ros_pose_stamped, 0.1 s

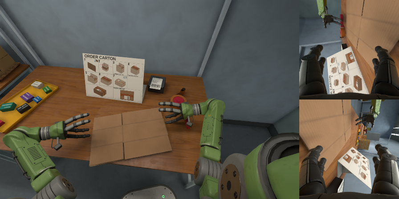R 476 -163 132, 22 92 -32, 0 33 95, 126, tips 19 -74 146, 18 74 147, -18 74 147, -18 -73 146. L 476 246 131, 23 -92 -32, 0 33 -94, 126, tips 19 73 147, 18 -74 147, -18 -74 147, -18 74 146. Base. Camera 108 -13 721, 63 -12 -77, -18 -98 0
right_pose: {position: {x: 0.4763, y: -0.1635, z: 0.1318}, orientation: {x: 0.066, y: 0.809, z: 0.577, w: 0.091}}
right_gripper: {position: 0.1261}
right_thumb: {thumb_x: 0.0188, thumb_y: -0.0742, thumb_z: 0.1463}
right_index: {index_x: 0.0184, index_y: 0.0738, index_z: 0.1467}
right_middle: {middle_x: -0.0184, middle_y: 0.0738, middle_z: 0.1467}
right_ring: {ring_x: -0.0184, ring_y: -0.0734, ring_z: 0.1462}
left_pose: {position: {x: 0.4757, y: 0.2457, z: 0.1306}, orientation: {x: -0.067, y: 0.809, z: -0.576, w: 0.094}}
left_gripper: {position: 0.1261}
left_thumb: {thumb_x: 0.0185, thumb_y: 0.0734, thumb_z: 0.1470}
left_index: {index_x: 0.0184, index_y: -0.0741, index_z: 0.1465}
left_middle: {middle_x: -0.0184, middle_y: -0.0741, middle_z: 0.1465}
left_ring: {ring_x: -0.0184, ring_y: 0.0744, ring_z: 0.1463}
base: {forward: 0.0000, left: 0.0000, turn_left: 0.000}

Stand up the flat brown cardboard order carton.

right_pose: {position: {x: 0.4765, y: -0.1659, z: 0.1270}, orientation: {x: 0.064, y: 0.815, z: 0.568, w: 0.091}}
right_thumb: {thumb_x: 0.0188, thumb_y: -0.0741, thumb_z: 0.1467}
right_index: {index_x: 0.0184, index_y: 0.0736, index_z: 0.1467}
right_middle: {middle_x: -0.0184, middle_y: 0.0736, middle_z: 0.1467}
right_ring: {ring_x: -0.0184, ring_y: -0.0735, ring_z: 0.1462}
left_pose: {position: {x: 0.4760, y: 0.2469, z: 0.1260}, orientation: {x: -0.064, y: 0.816, z: -0.567, w: 0.093}}
left_thumb: {thumb_x: 0.0191, thumb_y: 0.0736, thumb_z: 0.1471}
base: {forward: 0.0001, left: 0.0000, turn_left: 0.000}
